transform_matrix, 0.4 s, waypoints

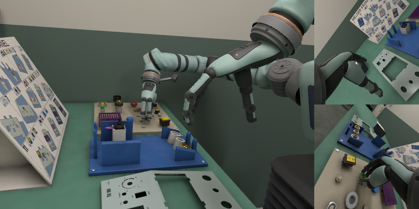R 575 -284 24, 0 0 -100, 38 93 0, 14, tips 12 25 104, 20 53 105, 5 51 105. L 516 137 182, -1 0 -100, -100 -1 1, 81, tips 13 10 103, 18 -89 104, 3 -90 105. Base. Camera 661 447 294, -15 -94 -29, -99 13 7
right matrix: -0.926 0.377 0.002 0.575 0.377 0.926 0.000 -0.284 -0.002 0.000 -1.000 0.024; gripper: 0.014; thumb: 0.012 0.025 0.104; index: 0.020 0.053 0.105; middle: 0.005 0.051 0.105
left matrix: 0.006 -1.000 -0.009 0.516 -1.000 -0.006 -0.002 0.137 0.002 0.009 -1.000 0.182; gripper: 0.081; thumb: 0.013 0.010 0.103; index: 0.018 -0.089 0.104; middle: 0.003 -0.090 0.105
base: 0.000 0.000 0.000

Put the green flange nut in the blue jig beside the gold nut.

right matrix: -0.919 0.367 0.144 0.535 0.373 0.928 0.017 -0.189 -0.127 0.070 -0.989 0.060; gripper: 0.000; thumb: 0.015 0.039 0.100; index: 0.019 0.045 0.103; middle: 0.005 0.045 0.102
left matrix: 0.006 -1.000 -0.009 0.515 -1.000 -0.006 -0.002 0.137 0.002 0.009 -1.000 0.182
